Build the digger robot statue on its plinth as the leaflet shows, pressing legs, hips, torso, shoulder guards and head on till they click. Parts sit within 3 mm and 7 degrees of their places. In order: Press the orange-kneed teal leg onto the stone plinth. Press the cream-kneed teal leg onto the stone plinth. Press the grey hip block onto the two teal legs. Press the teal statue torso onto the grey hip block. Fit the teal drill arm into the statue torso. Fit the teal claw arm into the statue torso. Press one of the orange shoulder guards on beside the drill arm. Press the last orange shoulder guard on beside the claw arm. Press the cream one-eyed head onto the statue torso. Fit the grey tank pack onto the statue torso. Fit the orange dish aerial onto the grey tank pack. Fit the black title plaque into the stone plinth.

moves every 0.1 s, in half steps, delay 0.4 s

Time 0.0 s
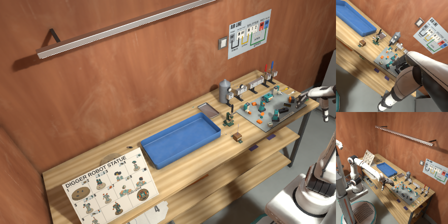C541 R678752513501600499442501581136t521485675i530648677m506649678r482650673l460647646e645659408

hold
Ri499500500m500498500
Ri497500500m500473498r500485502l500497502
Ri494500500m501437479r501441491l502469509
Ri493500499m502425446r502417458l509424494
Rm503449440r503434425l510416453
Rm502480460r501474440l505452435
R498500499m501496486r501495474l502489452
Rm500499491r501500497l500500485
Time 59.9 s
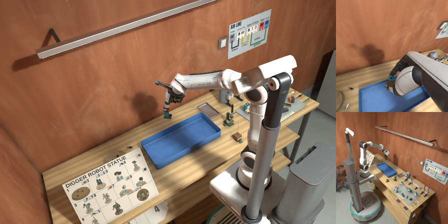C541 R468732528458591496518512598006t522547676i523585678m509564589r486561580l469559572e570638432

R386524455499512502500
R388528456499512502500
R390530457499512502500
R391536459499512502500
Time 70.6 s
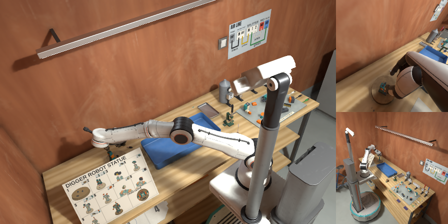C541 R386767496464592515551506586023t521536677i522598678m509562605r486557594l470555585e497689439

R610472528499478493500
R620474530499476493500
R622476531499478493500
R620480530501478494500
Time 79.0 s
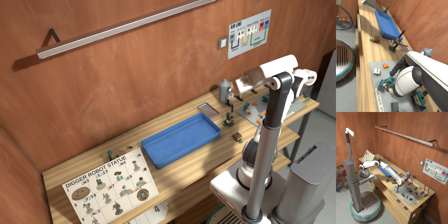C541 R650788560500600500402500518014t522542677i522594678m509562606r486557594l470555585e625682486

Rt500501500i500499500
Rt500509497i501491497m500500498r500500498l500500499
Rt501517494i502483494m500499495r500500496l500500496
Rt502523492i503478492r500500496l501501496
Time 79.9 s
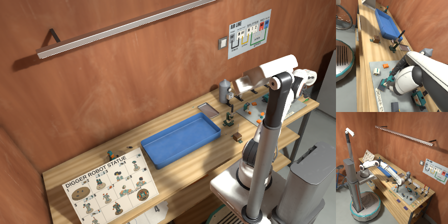C541 R650788560500600500402500518003t522549677i522586678m509561601r486557590l470556581e625681486

R498430499
R494408499m500500496r499501497l500501497
R483396495
R453398488499502502500m500501497r500502498l500501498
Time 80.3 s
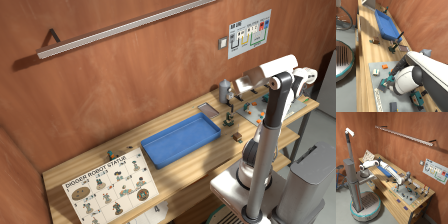C541 R650784560500600500402500518004t522549677i522586678m509562596r486558585l470557576e624680486

R425408483499504502500
R403424478498504499500m500502498r500502498l500501499
R392436477497504501500
R384448476499504502500
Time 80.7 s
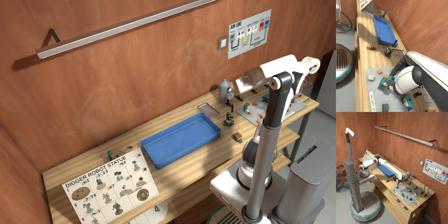C541 R647764560500600501402500518004t522549677i522586678m509562591r486558581l469558573e620672482

R385456474499506502500
R379460472499506502500
R381466473499504502500
R378470474498504504500
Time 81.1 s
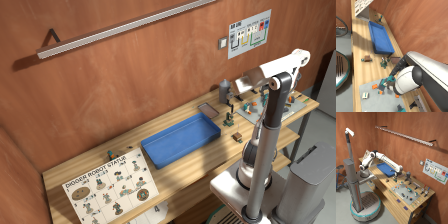C541 R626749555501600500402501522005t522549677i522586678m509564589r486560579l469560572e607656472

R377472473500506504500
R379476472501506503500
R377478471499506502500
R377480473
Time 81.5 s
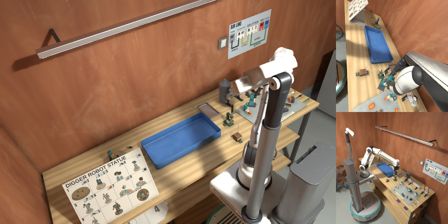C541 R600741550501600500403501525005t522549677i522586678m509564589r486561579l469560572e593645459

R377482473501504503500
R377484473501506503500
R377486471500506504500
R377486473500506504500
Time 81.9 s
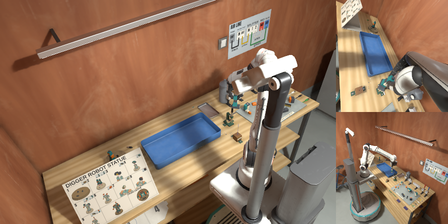C541 R574737544502600499405502530005t522549677i522586678m509564589r486561579l469560572e582640447

R378488474503506503500
R375490472503506503500
R375492472
R375494472500504504500
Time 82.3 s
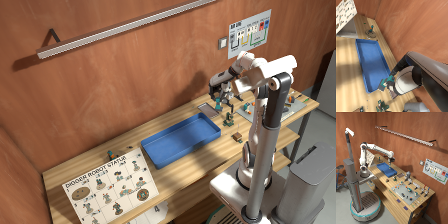C541 R547734538502600499406502533005t522549677i522586678m509564589r486561579l469560572e577638436

R387494475500506504500
R428494484
R476496494
R500498500
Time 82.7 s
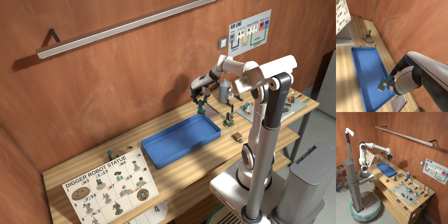C541 R520732533502600499407502537005t522549677i522586678m509564589r486561579l469560572e576637430

hold
hold
hold
R502498501
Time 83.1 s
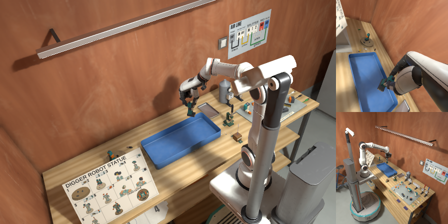C541 R507732530501600499408501539005t522549677i522586678m509564589r486561579l469560572e575637430

R504498502
hold
hold
hold
R449500487500502500500
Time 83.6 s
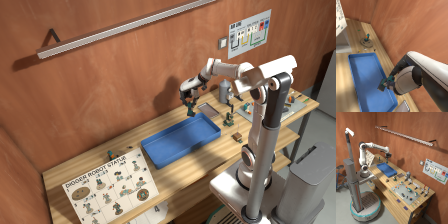C541 R507732530500600500408500539005t522549677i522586678m509564589r486561579l469560572e575637430

R397500477500504500500
R371500470501506498500
R375498472502506501500
R377500471501506503500
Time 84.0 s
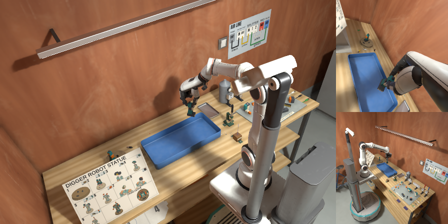C541 R507732531500600500408500539005t521549677i522586678m509564589r486561579l469560572e575637430

R376502470501506503500
R376504470
R376504470501504503500
R377506471500506504500
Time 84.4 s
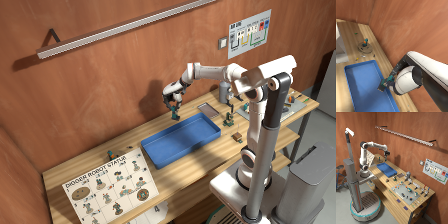C541 R480732525501600499410502543005t521549677i522586678m509564589r486561579l469560572e570638435

R378508469502506505500
R377510471503506503500
R377512471
R379516472500504504500
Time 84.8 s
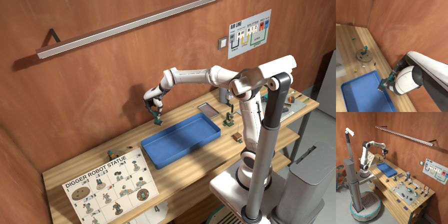C541 R453734519502600499412502547005t521549677i522586678m509564589r486561579l469560572e559640442

R379518472500506504500
R382524471502506505500
R382528471503506503500
R386536472501506503500
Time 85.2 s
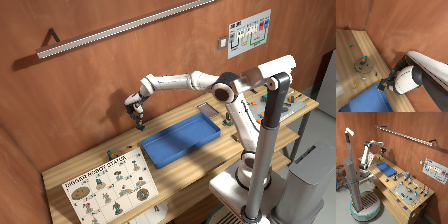C541 R426737514502600499413502550005t521549677i522586678m509564589r486561579l469560572e544646448

R391548475
R417574481502504505500
R443594486
R473602493
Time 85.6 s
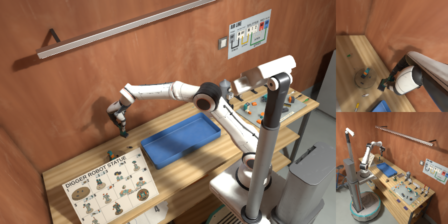C541 R400742508502600499416502554005t521549677i522586678m509564589r486561579l469560572e525658452

R492596499
R502582501
R504564502
R504542500
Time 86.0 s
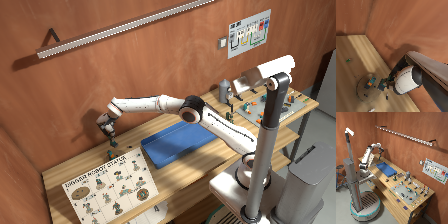C541 R383760504502600499417502556005t521549677i522586678m509564589r486561579l469560572e509675453

R503524499
R503510499
hold
Rt503522492r499501500
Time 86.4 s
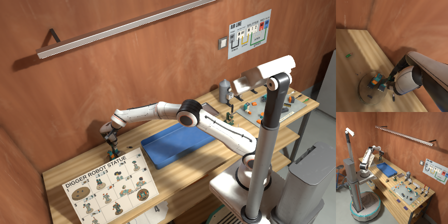C541 R383777505500600500417501555005t521549677i522586678m509564589r486561579l469560572e505681455

hold
hold
hold
R503494499
R504494500
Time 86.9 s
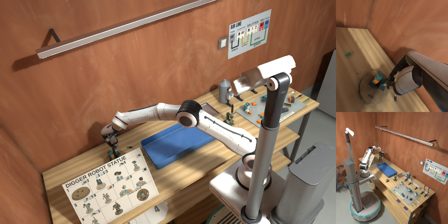C541 R383779504500600500417500556005t521549676i522586678m509564589r486561579l469560572e505682455

hold
hold
hold
hold
R503496499
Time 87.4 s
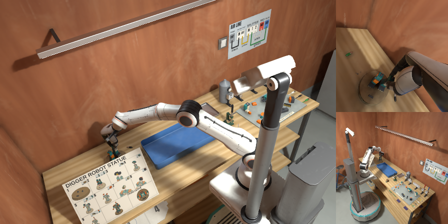C541 R383779504500600500417500556005t522549676i522586678m509564589r485561579l469560572e505681455

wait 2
R503498499
R503502497501500498500
R503506497
R503506497
R505504498502500501500
R504504500
R503504499
R503506499
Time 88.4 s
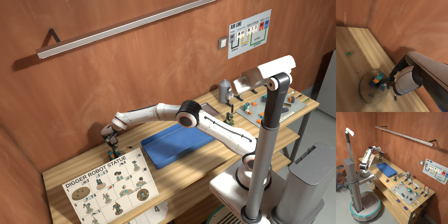C541 R383780504501600500417501556005t522549676i522586678m509564589r485561579l469560572e504682454

R503508499
R504508500
R504508500
R503508499
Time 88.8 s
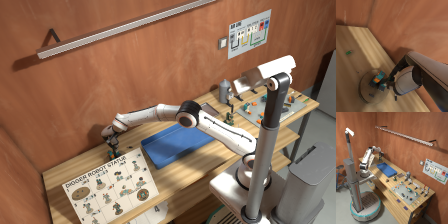C541 R383782504501600501417500556005t522549676i522586678m509564589r485561579l469560572e504682454

R503508499
R503510499
R504514500
R504518500
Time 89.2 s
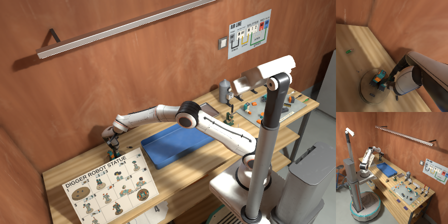C541 R383784504501600501417500556005t522549676i522586678m509564589r485561579l469560572e504683454

R504520500
R504524500
hold
hold
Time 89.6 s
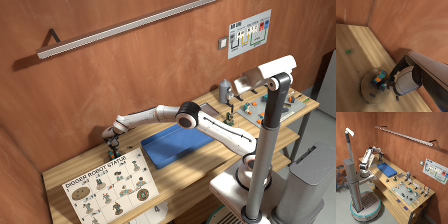C541 R383785504500600501417500555005t522549676i522586678m509564589r485561579l469560572e504684455

R505516498
R505508498
R504500500
R504494500
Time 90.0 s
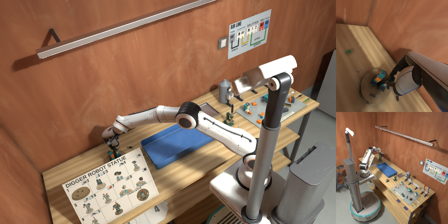C541 R383785504500600501417500556005t521549676i522586678m509564589r485561579l469560572e503684455

R505492498
hold
hold
R503494499t501516495i502484495
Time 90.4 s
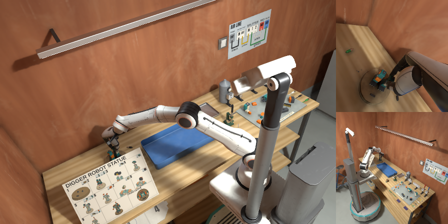C541 R383785504501600501417500556005t522549676i522586678m509564589r485561579l469560572e504684455

Rt500506499i501494499
R503496499t500499500i500501500
Rt500499500i500501500
Rt500498499i500501499
Rt500498500i499502500
Rt500493500i499505500m500499502r500499502l500499502
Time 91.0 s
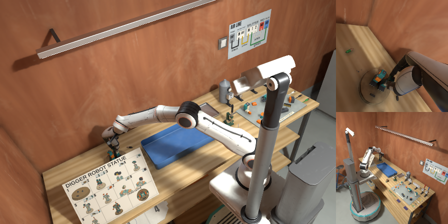C541 R383785504501600501417500556006t521549676i522587678m509564589r485561579l469560572e504683455

Rt500490500i499509500m500500503r500500505
Rt500492500i500505500m500498509r500498505l501497507
Rm500499506r501495506l502496506
R502488501m499499509r500497506l501498507
R502474501m499500507r500500503l501500505
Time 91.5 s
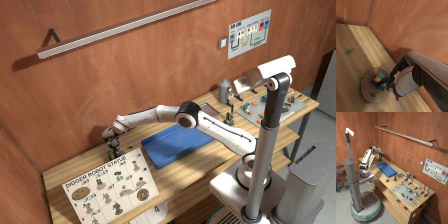C541 R383785504501600501417500556014t521543676i521593678m509563590r485560581l468559573e504683455

R503454499t500494500i500506500m500500507r500500503
R504434500t500488500i500511500r500500503l501500503
R522418505500504500500t501484500i500515500r500500503
R554410512501512498500t501484500i500515500r500500503
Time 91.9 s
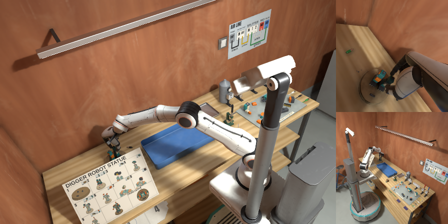C541 R383783504501600501417500555021t521537676i521597678m509562600r486557589l469555581e504683455

R587420520502520496500t500490500
R615436530504526495500r500500501
R631454535503528493500
R637464535503530493500
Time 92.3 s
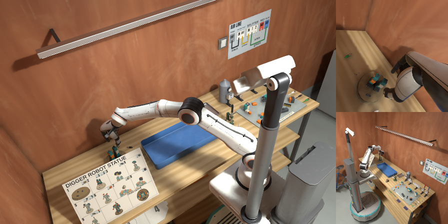C541 R386769505500600501418499558043t522522676i522611678m509562605r486557592l470555585e507677453

R639472536503532493500
R642478535504532491500
R643482538502532490500
R643486538502532490500
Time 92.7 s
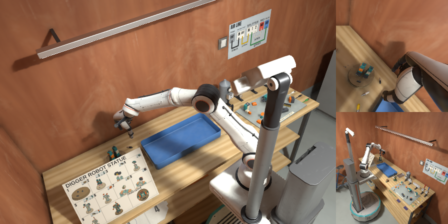C541 R411756512502600503431499572053t521515676i522618678m509562605r486557594l470555585e523659450

R643488538502534490500
R643488538502534490500
R643490538502532490500
R643494538502532490500
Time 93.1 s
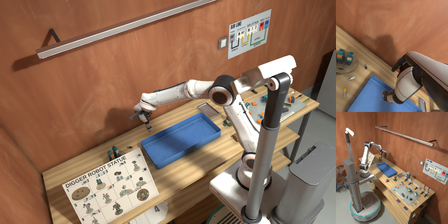C541 R441751519506600504450499587053t521515676i522618678m509562605r486557594l470555585e540647446

R640496539500532489500
R642498540500532489500
R642500540500534489500
R643500538500534489500
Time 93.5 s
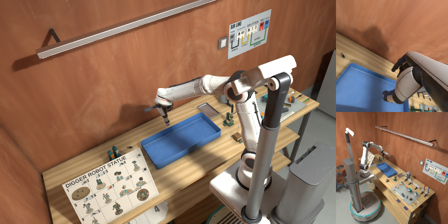C541 R472749527511599504472499596053t521515676i522618678m509562605r486557594l470555585e554641441

R643502538500532491500
R643504538500532491500
R644504540500534489500
R640506539500532489500
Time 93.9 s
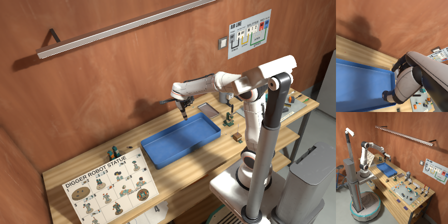C541 R502749536516599500497501600053t521515676i522618678m509562605r486557594l470555585e564639438

R642508540500532491500
R642510540500532491500
R642512540500532491500
R642514540500532491500
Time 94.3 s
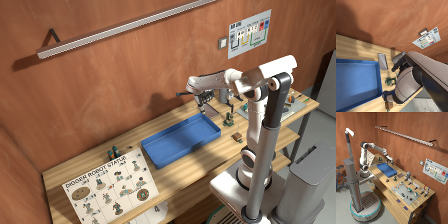C541 R533749544520598495521501598053t521515676i522618678m509562605r486557594l470555585e569638437

R640516539500532491500
R640518539498532490500
R642520540498532490500
R642522540498532490500
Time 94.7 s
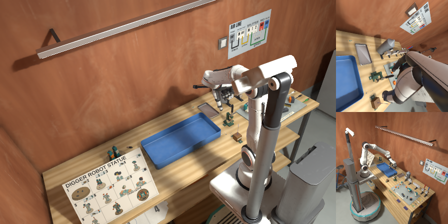C541 R563752552522597488543502590053t521515676i522618678m509562605r486557594l470555585e571639441

R640526539498532490500
R640528539499532493500
R640532539499532493500
R638534538497530492500
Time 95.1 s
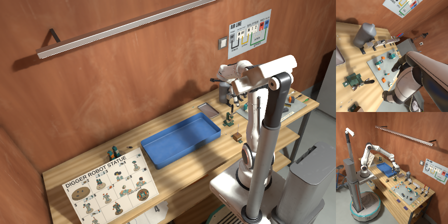C541 R594756560522595480564502577054t521515676i522618678m509562605r486557594l470555585e573641453

R639542536497530492500
R636546537497530492500
R633554536496528494500
R624562532498526495500
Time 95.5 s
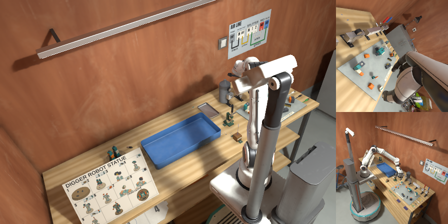C541 R624762568518594472581502559054t521515676i522618678m509562605r486557594l470555585e579648469

R611570526499524493500
R594578523498520495500
R569578517500514496500
R542570509502508496500
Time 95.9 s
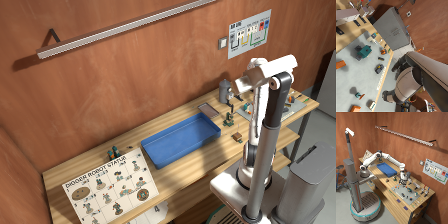C541 R652772576513592464592502540054t521515676i522618678m509562605r486557594l470555585e591664488

R522554505
R508536501502500496500
R503518499
hold
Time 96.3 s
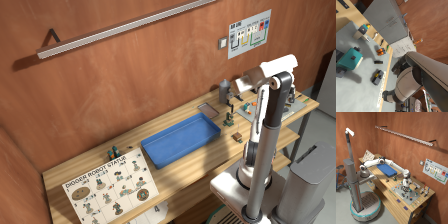C541 R670788580509591460597502526054t521515676i522618678m509562605r486557594l470555585e602685501

hold
hold
hold
hold
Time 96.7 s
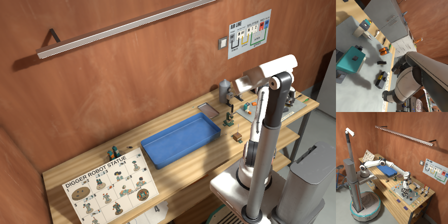C541 R672795581510591460597500525054t521515676i522618678m509562605r486557594l470555585e604692504

R496498498
R496500498
hold
R499498497
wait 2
